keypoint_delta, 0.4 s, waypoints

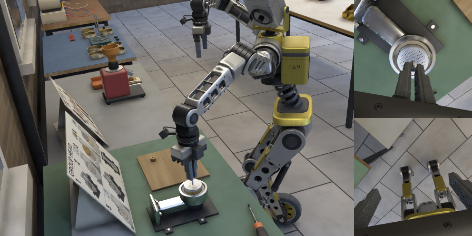R 59 579 1766, 0 100 0, 28 0 96, 110. L -24 737 1035, 0 100 0, 68 0 73, 7. Base. Camera 1709, -4 46 89, 100 10 0

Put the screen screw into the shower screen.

R500500500 L500504500495500495505500505 B500500500
